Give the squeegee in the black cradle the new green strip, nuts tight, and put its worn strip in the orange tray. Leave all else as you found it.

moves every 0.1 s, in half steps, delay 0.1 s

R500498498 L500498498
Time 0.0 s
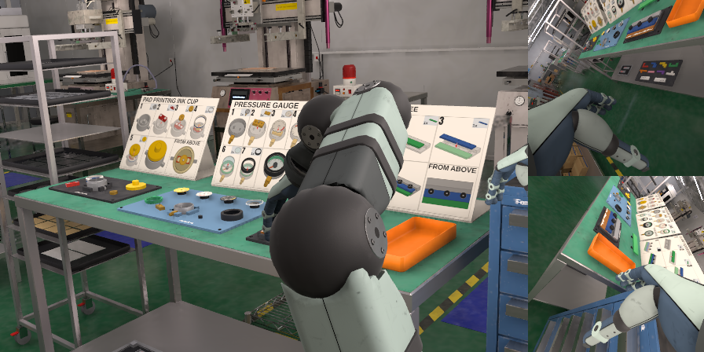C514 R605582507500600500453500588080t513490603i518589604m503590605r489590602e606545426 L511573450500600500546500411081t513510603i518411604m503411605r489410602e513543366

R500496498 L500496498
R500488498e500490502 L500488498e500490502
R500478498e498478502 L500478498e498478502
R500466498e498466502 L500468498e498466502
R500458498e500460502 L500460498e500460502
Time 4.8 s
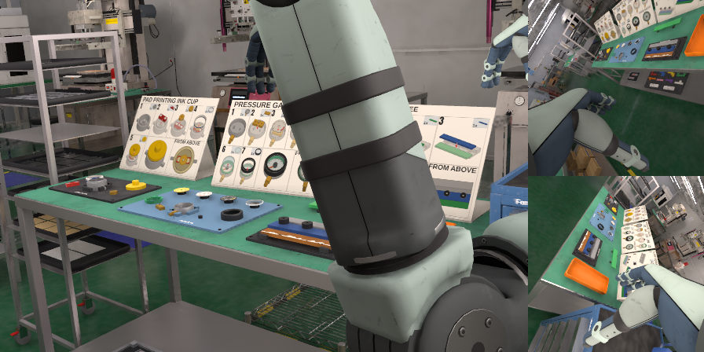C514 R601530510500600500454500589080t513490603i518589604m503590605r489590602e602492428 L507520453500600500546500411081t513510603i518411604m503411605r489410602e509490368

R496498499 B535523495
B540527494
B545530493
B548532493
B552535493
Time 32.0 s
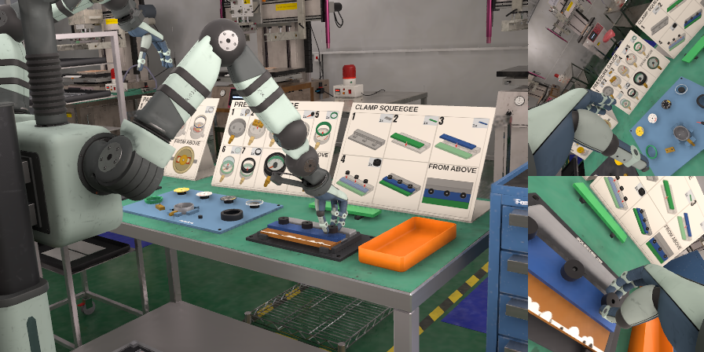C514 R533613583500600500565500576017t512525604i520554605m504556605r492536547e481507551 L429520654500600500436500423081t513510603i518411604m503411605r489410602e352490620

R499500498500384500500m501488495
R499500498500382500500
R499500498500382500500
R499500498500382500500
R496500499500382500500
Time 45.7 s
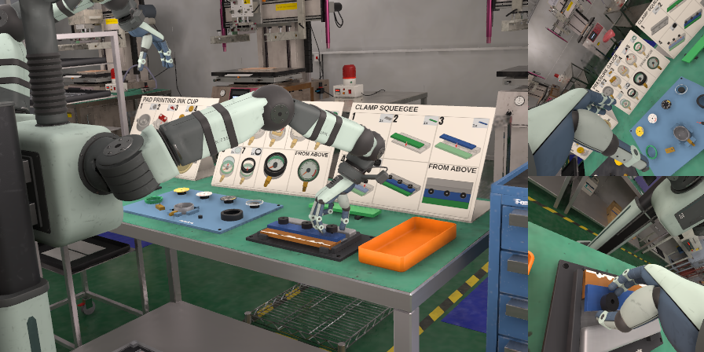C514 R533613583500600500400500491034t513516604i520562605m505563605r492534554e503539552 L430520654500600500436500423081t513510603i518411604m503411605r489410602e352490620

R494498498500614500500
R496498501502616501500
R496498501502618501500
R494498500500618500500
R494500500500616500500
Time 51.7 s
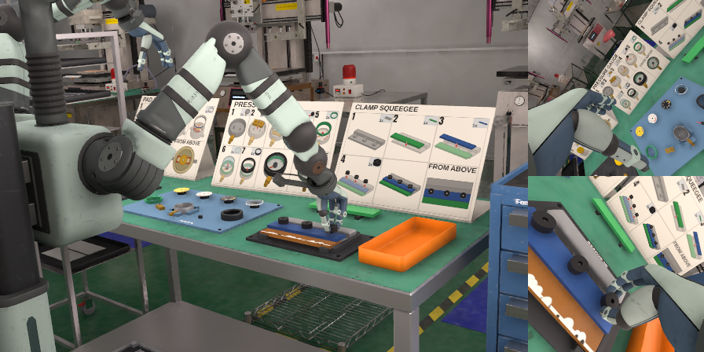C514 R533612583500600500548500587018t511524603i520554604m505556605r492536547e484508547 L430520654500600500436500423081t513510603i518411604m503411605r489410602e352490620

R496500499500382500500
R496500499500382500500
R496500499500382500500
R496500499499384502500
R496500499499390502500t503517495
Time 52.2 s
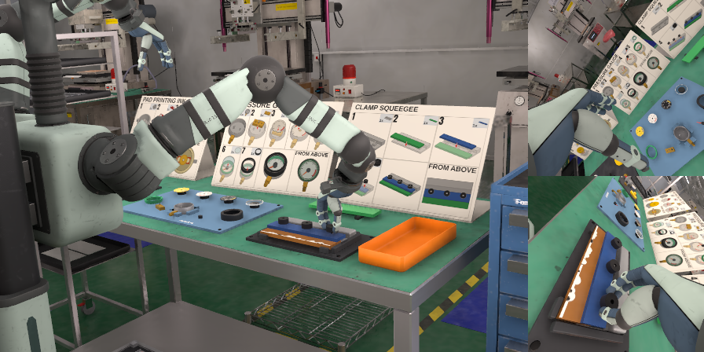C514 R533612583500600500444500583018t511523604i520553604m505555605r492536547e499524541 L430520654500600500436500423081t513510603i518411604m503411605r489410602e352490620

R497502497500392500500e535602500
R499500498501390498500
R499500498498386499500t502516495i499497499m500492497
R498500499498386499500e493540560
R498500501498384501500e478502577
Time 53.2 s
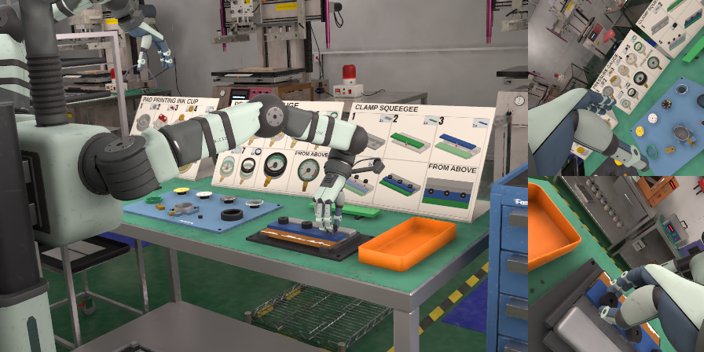C514 R534613583500600500441500419018t513523604i520554604m506555605r492536547e500544562 L429520655500600500436500423081t513510603i518411604m503411605r489410602e352490620

R496498499500472500500
R496498499500472500500t501513497i500496499m499493498
R496498499500472500500t500511497i500497499m499494498
R496500499500472500500t500510498i500498499e486506527
R496500499500474500500t499509498m500495498e469494545
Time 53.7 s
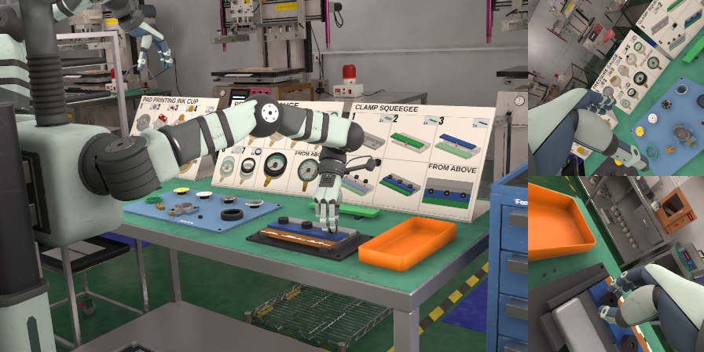C514 R534613583500600500464500407019t514523604i520554605m505555605r492536547e497545567 L430520654500600500436500423081t513510603i518411604m503411605r489410602e352490620

R496496499500484500500e468488541
R496494499t499511497
R496492499t500512497i499496499m500494498
R496492499t499511497e494492507
hold
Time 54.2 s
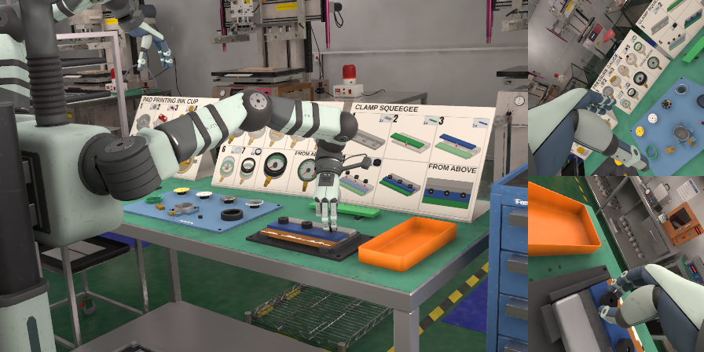C514 R534612583499600500474500404019t514523604i520555605m505555605r492536547e492543574 L430520654500600500436500423081t513510603i518411604m503411605r489410602e352490620

R496496499
hold
hold
R499492498501530498500
R497484497501564498500
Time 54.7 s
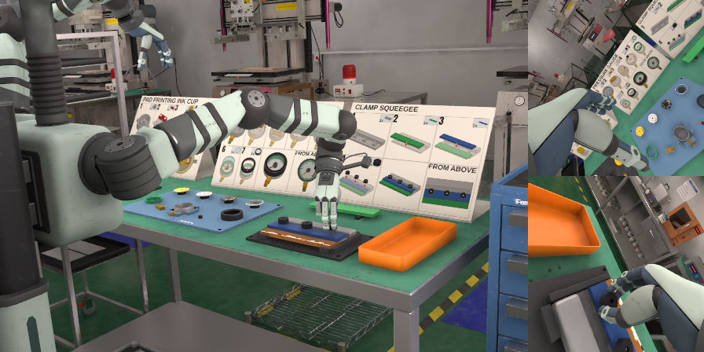C514 R534611583500600500471500404019t513523604i520555605m505555605r492536547e491542575 L430520654500600500436500423081t513510603i518411604m503411605r489410602e352490620

R497484497500590500500t500511497m500493497
R500488500500606500500t500513496i499495499m500492497
R505492505500614500500t501515495i499494498m500491496
R510492515500616500500t501516495
R516494523500616500500
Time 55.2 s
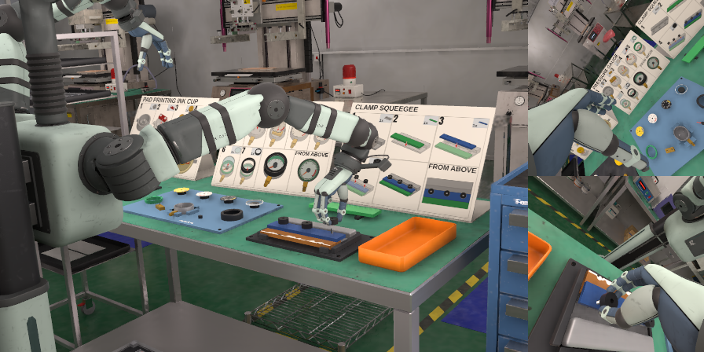C514 R535608584500600500407500464018t513524604i520554604m505555605r492536547e501538557 L430520654500600500436500423081t513510603i518411604m503411605r489410602e352490620

R522494531500614500500
R529496539501614498500
R533498547501614498500
R539498553501614498500
R545500560501614498500
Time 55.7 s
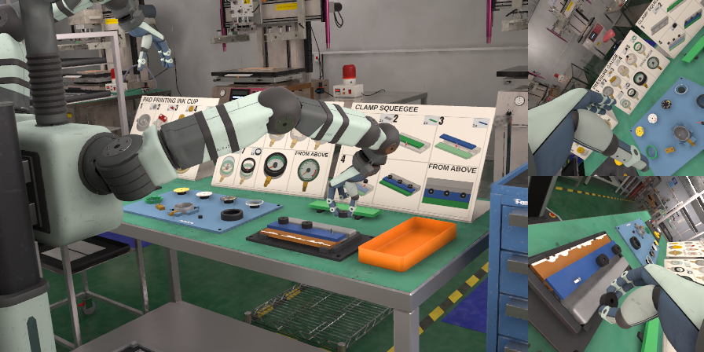C514 R543608595499600500424500565018t513524604i520554604m505555605r492536547e505539542 L430520654500600500436500423081t513510603i518411604m503411605r489410602e352490620

R552502568501614498500
R555510571501614498500
R543538556501614498500
R525566536499612498500e503516503
R510564515499598498500e505518505
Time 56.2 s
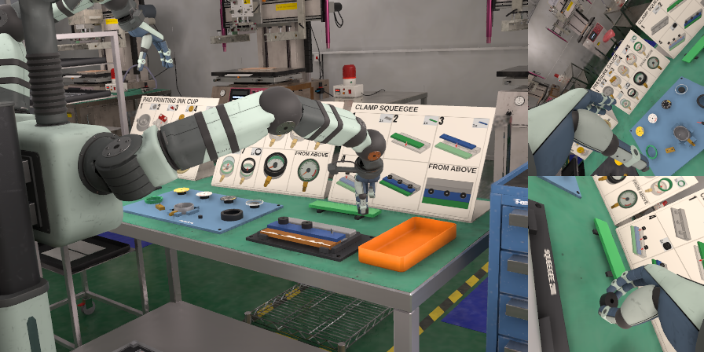C514 R556613611499600500521500598018t513524604i520554604m505555605r492536547e506539538 L430520654500600500436500423081t513510603i518411604m503411605r489410602e352490620

R501544504501576496500
R496524501501544496500
R496512501t500513496i499495498m500492497
Rt499511497i499496499m500493498
hold
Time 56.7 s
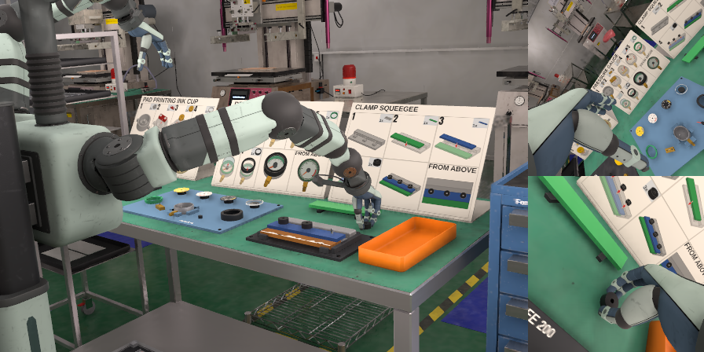C514 R557622612500600501563499578018t513523604i519554604m505555605r492536547e506541539 L429520654500600500436500423081t513510603i518411604m503411605r489410602e352490620

Rt500513496
Rt501515496i499494499m500492497
Rt500512497i500496499m500493498
Rt500504499i500499499m500498499
Rt500499500i500501500m500501500
hold
Rt500499500i500501500m500501500
Ri500501500m500501500
Rt500497500i500504500m500503500
R496498499t500492500i500508500m500508500r500499502
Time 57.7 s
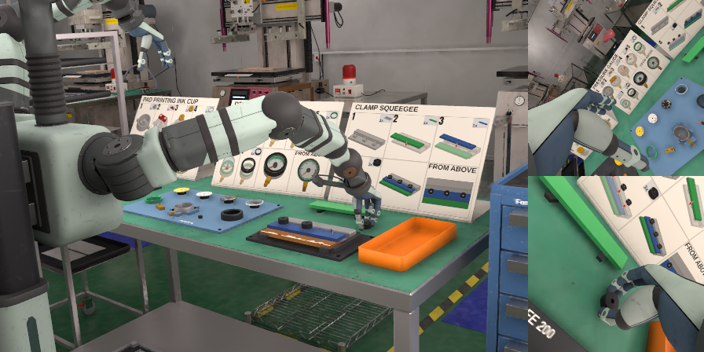C514 R557622612500600501563499578022t512521604i520556604m505557605r492536547e506542540 L430520654500600500436500423081t513510603i518411604m503411605r489410602e352490620

R496492499t500491500i500507501m500509500r500499504
R496480499r500499504
R496470499500504500500t500498500m500501500r500499505
R496460501500530500500t500501500r500499504
R496454501500562500500r500500503
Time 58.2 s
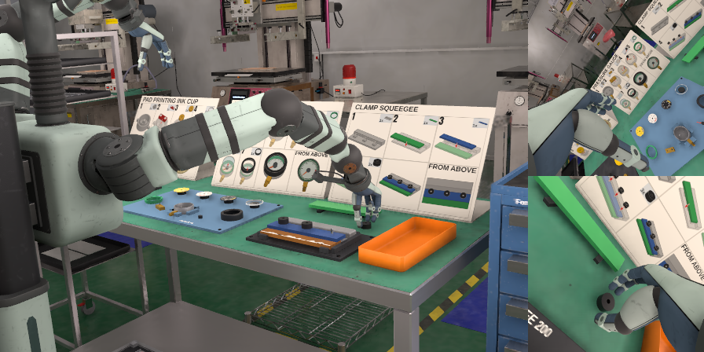C514 R557619612500600500564500577039t512513604i520564605m505566605r492534552e506539539 L430520654500600500436500423081t513510603i518411604m503411605r489410602e352490620

R486452498498590499500r500500502
R475452491498608499500
R463464485498614499500
R452480478498616499500
R447494475498616499500e439510622
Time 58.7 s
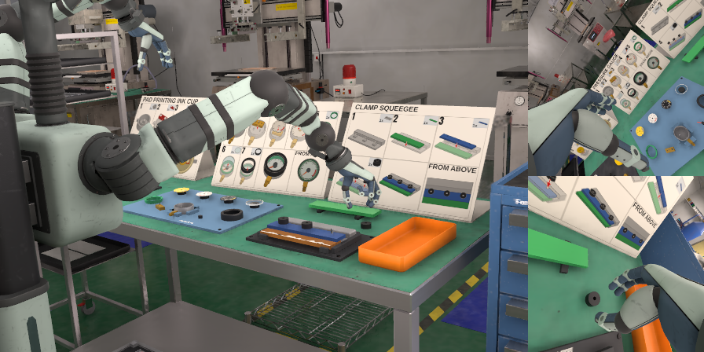C514 R552607610500600500600500506037t512514604i520564605m505565605r492534555e499532554 L429520654500600500436500423081t513510603i518411604m503411605r489410602e352490620

R447498475498614499500e423518626
R454496479499598498500e428530609
R461496483499580498500e440546587
R467498483500572500500e446560574
R469500485500568500500e449574565
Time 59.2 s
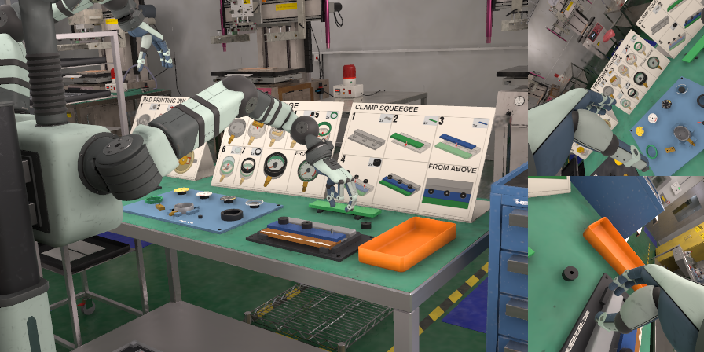C514 R541607604501600499564499423037t512514604i520564605m505565605r492534555e484537581 L429520655500600500436500423081t513510603i518411604m503411605r489410602e352490620

R470498488500560500500e459564549
R468498489502556501500e474536526
R467498483500560500500e482510512
R463498475500578500500e495506503
R454498471502600501500e513500491
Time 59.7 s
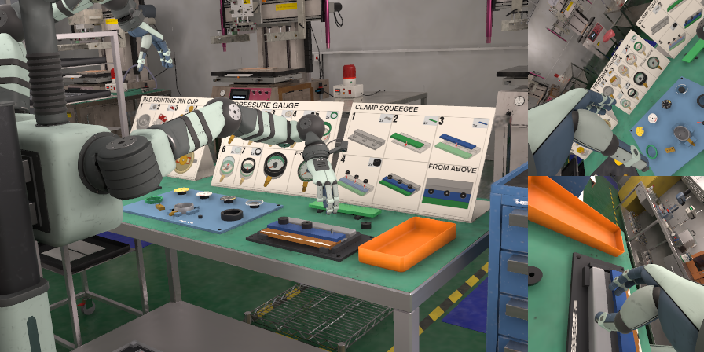C514 R533607601501600500510500401037t512514604i520564605m505565605r492534555e474548591 L429520655500600500436500423081t513510603i518411604m503411605r489410602e352490620

R450502470502614501500e529480477
R452504470501616502500e545462459
R461506477501602502500e549466451
R473508484499584502500e549480451
R484516491499552502500e534494466
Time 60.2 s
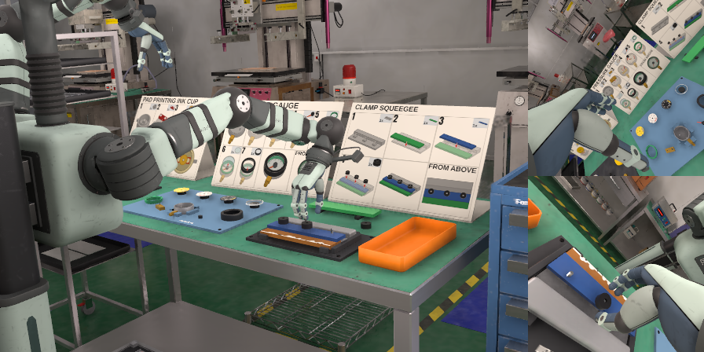C514 R522608594501600500424501435037t512514604i520564605m505565605r492534555e482541584 L429520654500600500436500423081t513510603i518411604m503411605r489410602e352490620

R493520496e522506481
R496522499e510512494
R496518499e507512498
R499512498
R499504498
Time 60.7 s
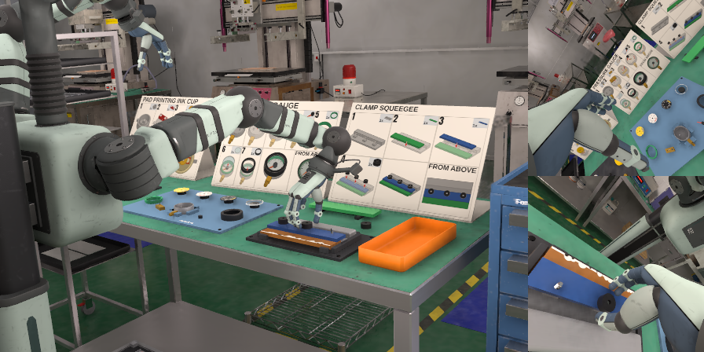C514 R520613594500600499411500454037t512514604i520564605m505565605r492534555e488541579 L429520654500600500436500423081t513510603i518411604m503411605r489410602e352490620

hold
R496498499
hold
Ri500499500m501499500
Rt500504500i500495500m501496500
Rt500507500m500492500
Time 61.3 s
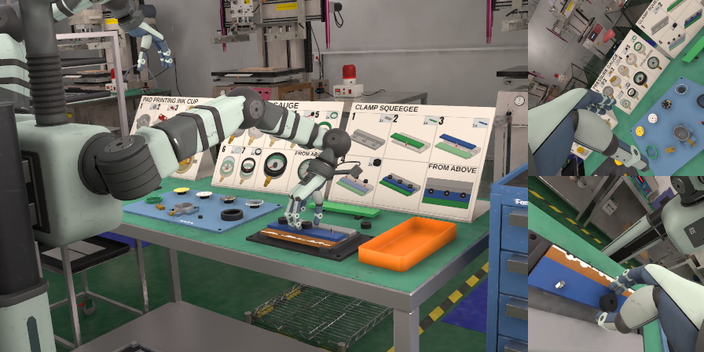C514 R520613593500600499411500454037t512514604i520564605m505564605r492534555e488542578 L429520654500600500436500423081t513510603i518411604m503411605r489410602e352490620

Rt500504500i500495500m500495500
Rt500503500i500495500m500495500
R498498499501498498500t500503500i500496500m500496500
hold
Rt500504500m500499500
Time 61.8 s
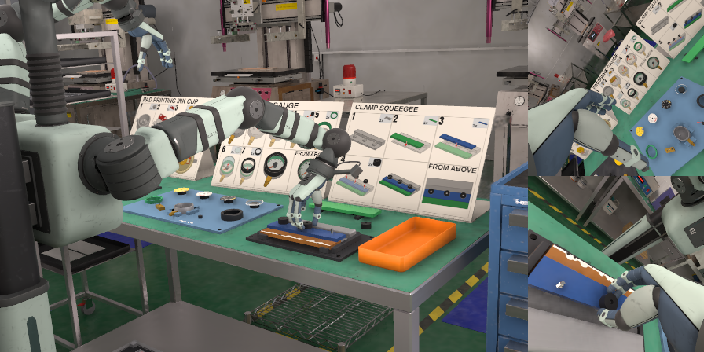C514 R520613593501600500411500454023t512520604i520556605m505556605r492534555e488542578 L429520654500600500436500423081t513510603i518411604m503411605r489410602e352490620

R497500497500498500500t500505499i500496499m500497499
R499500498500488500500t501514496i499492498m500492497r500500498
R498498499500474500500t502522492i499489496m499488495
R498498499500442500500t502522492r500500497
R498498499500406500500i499489497m499488496
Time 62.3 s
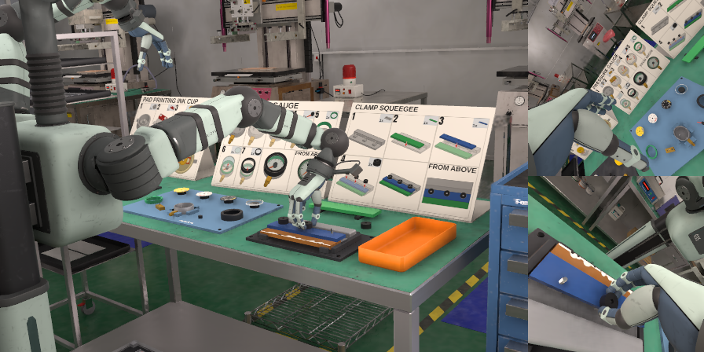C514 R520614593501600500416500445018t513523604i520553605m505555605r492534554e486541580 L429520654500600500436500423081t513510603i518411604m503411605r489410602e352490620

R498496499498388499500t501520493r500500498
R498496499499384498500t500519494i498490497m500490496r500500498
R498498499500382500500t500515496i498492498m501492497r500500498
R498498499500384500500t499510497i499495498m501494497r500500498
R498498501500384500500t498507498i499496499m501496498r500500498
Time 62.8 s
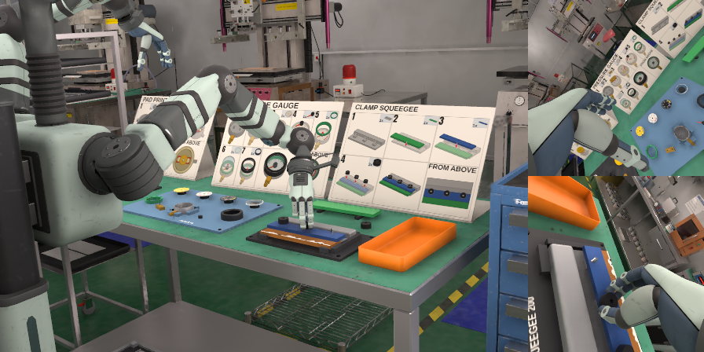C514 R520613594501600499501499400018t514523604i520553605m505554605r492534551e472528585 L429520655500600500436500423081t513510603i518411604m503411605r489410602e352490620

R496498501500384500500t498506499i499498499m500497499r500501498
R496498501500384500500i499497499e456444477
R496498501502382501500t499509498i499495499m500495498
R494498500502382501500m500494498r500501499
R494500498502386501500t498508498
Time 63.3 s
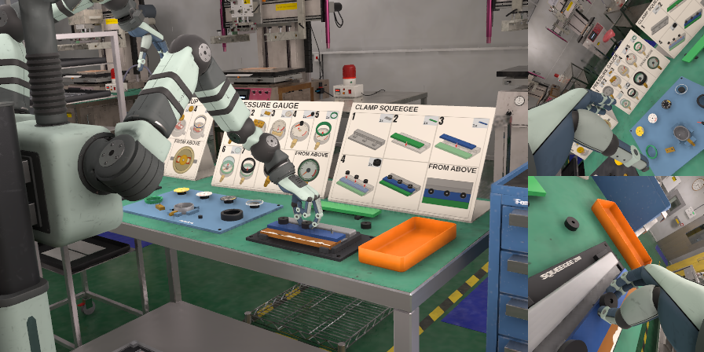C514 R520613594501600500589499455019t513523604i520554605m505555606r492535548e461511579 L429520654500600500436500423081t513510603i518411604m503411605r489410602e352490620

R496500499500390500500t498506498m500494498
R494500498500396500500t498505499e550478433
R494500498502402501500m500495498
R495500496501404502500m500494498
R495500496499404502500i500495499
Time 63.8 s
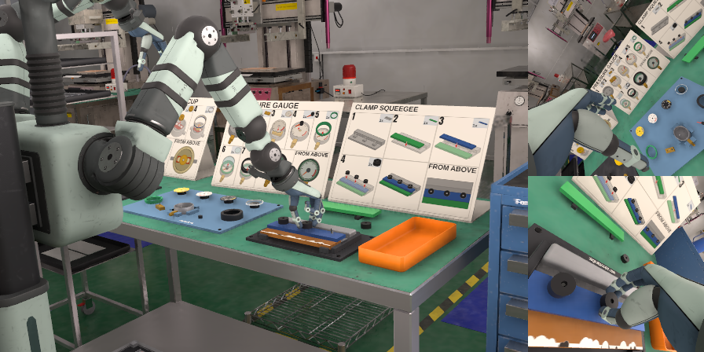C514 R520613594501600500587499550019t512523604i520554606m505556606r492536547e470504562 L430520654500600500436500423081t513510603i518411604m503411605r489410602e352490620

R497502497499398502500t501505499m500494498
R497502497499390502500
R497500495500384500500t502504499i499498499m500495498r500500501
R497500495500382500500m500496499
R497500495500382500500r500500502
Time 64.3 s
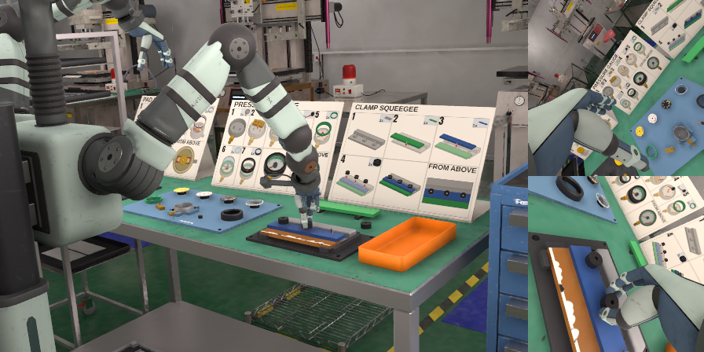C514 R519613594500600500508500600019t511522604i520553606m505556605r492536547e487510544 L430520654500600500436500423081t513510603i518411604m503411605r489410602e352490620

R497500497500384500500t501507498i500497499m500494498
R497500497499382502500t501512497i500495498m500493497r499500500
R499500496499384502500t501513496i499494498m500493497r500500499
R499500496498384499500t501516495m500492497r500500498
R499500498498384499500t501517495i499493498
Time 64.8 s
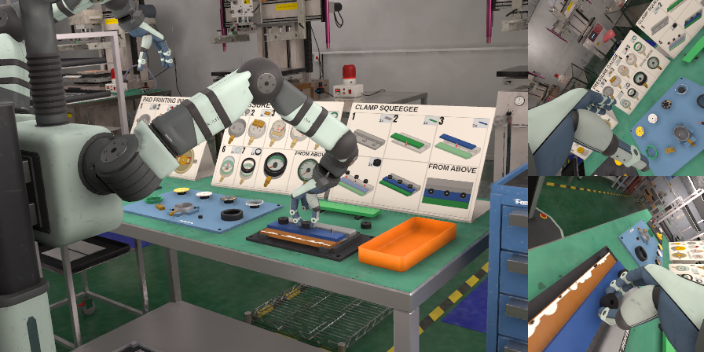C514 R519613594500600500415500552019t512522604i520552605m505554605r491536549e499528550 L430520654500600500436500423081t513510603i518411604m503411605r489410602e352490620

R499498498498384499500t502518495i499492498m499490497
R499498498500384500500
R498500499498384499500t501516495i499493498e478530564
R498500501498388499500t501513496i499494498m501493497r500501500e458500577
R498498501498412499500t500510498i499496499m501495498e453488570
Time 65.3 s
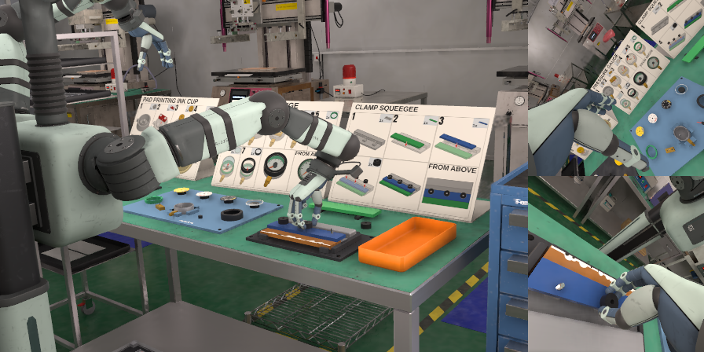C514 R520613594500600501415500448018t513523604i520552605m504554605r492536547e499543562 L430520654500600500436500423081t513510603i518411604m503411605r489410602e352490620

R496498501498440499500t500507498i499497499m501496498e460490553
R498498499500456500500i499497499e465494544
R498498499500458500500t498506499i499498499m500497499
R496498499501458498500t498509498i499496499m500495498r500499500e460508545
R496498499501466498500t499514496i499494498m500493497
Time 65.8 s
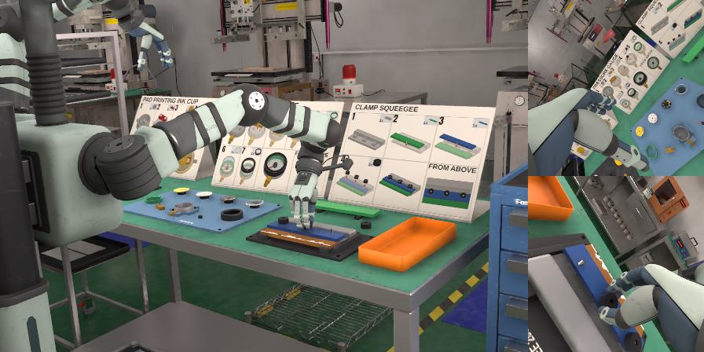C514 R520613594500600500459500409019t513522604i520553605m505555605r492537547e489540577 L429520654500600500436500423081t513510603i518411604m503411605r489410602e352490620

Rt500516496i499492498m500491497
R496498499500496500500
Rt499514496r500501500
Rt499512497i499493498m499493497
Rt499507499i499496499m500496499
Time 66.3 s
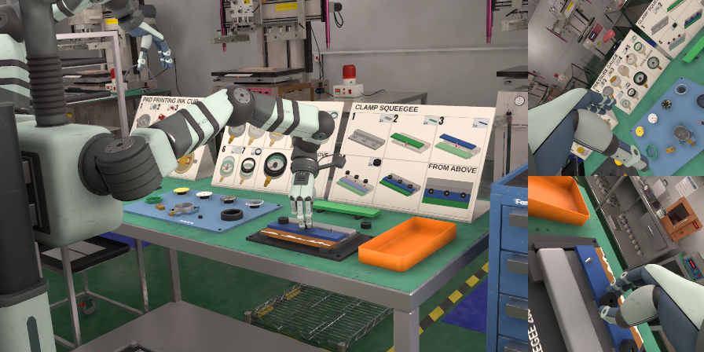C514 R520613594500600500474500403018t513523604i520553605m506555605r492536547e483541583 L430520654500600500436500423081t513510603i518411604m503411605r489410602e352490620

R498498499t500501500i500499500m500499500r500499500e498496501
Rt500500499i500501500m500501500e495494503
R498498499500502500500t500499500
R498500499500508500500t500499500i500501500m500501500
R499500498501522498500t500499500
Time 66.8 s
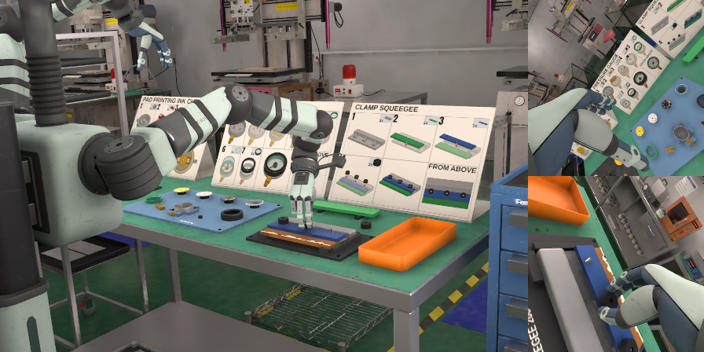C514 R520613594500600500473500404022t513522604i520555606m505557606r492536547e482540583 L429520654500600500436500423081t513510603i518411604m503411605r489410602e352490620

R499500498501546498500t500496500i499504500m501504500
R497500495502578501500t500494500i499509499m500507499r500499504
R497498495502602501500t500496500i499509499
R498500493500614500500t499498500i500504500m499502500r500499505
R497500495500616500500i500499500r500499505
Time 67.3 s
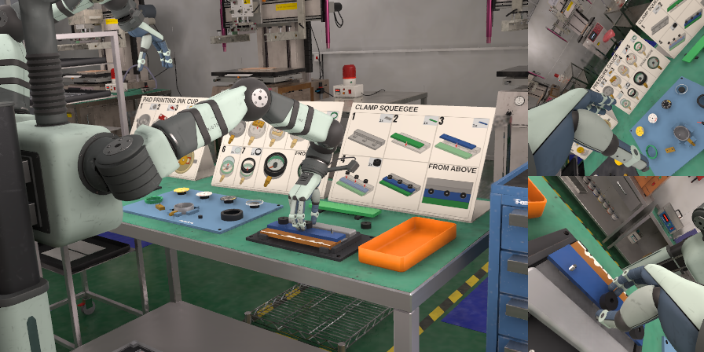C514 R520613594500600500426500432034t513517604i520563605m506563605r492535550e493537569 L429520655500600500436500423081t513510603i518411604m503411605r489410602e352490620

R495498496500616500500m500499500
R494498498500614500500
R494498498502616501500
R494500498502616499500
R494500500501616498500
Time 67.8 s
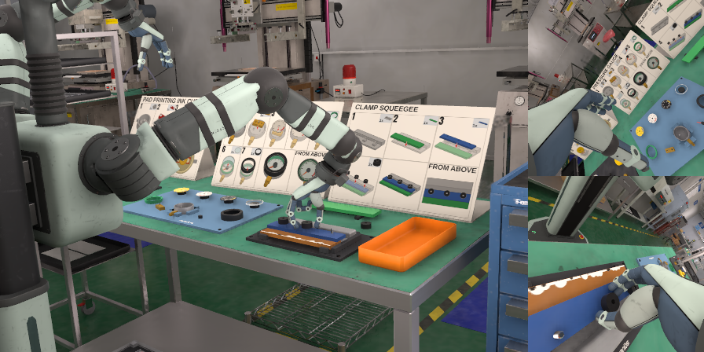C514 R520613593500600500406500534034t512516604i520563605m505563605r492534555e500529547 L430520654500600500436500423081t513510603i518411604m503411605r489410602e352490620

R496498501500616500500
R496498501500616500500
R495498503500616500500e476462445
R495498503501616498500
R497498503501614498500
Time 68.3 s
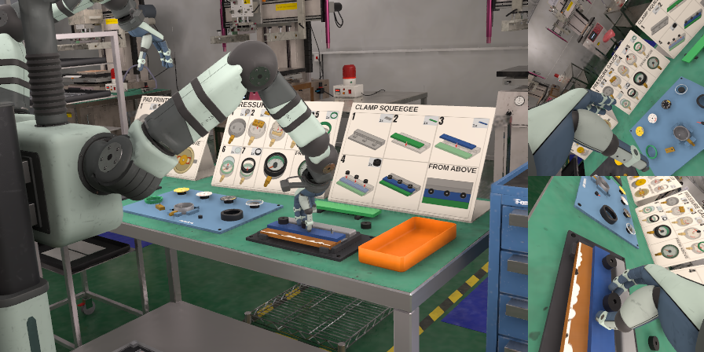C514 R519614593499600499486501599034t512516604i520563605m505563605r492534555e495516529 L430520654500600500436500423081t513510603i518411604m503411605r489410602e352490620

R499498502501608498500t501500500
R499496502501604498500
R499496504501598498500
R499496504501596498500
R499498504500596500500
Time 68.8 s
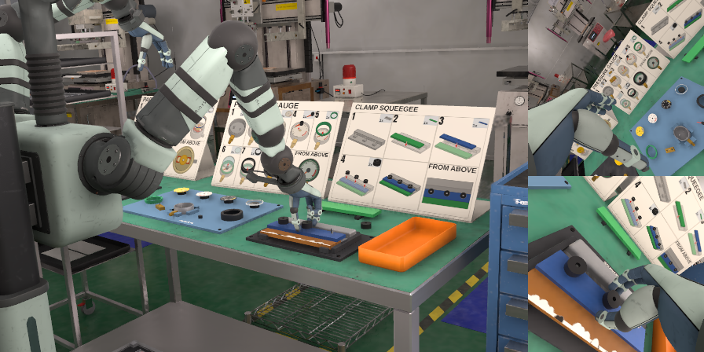C514 R519613593500600500575500566034t513516604i520563605m505563605r492534555e486507540 L430520654500600500436500423081t513510603i518411604m503411605r489410602e352490620

R499498502500600500500
R501498502500604500500
R502498501500610500500
R502498501500616500500
R500498500501618498500
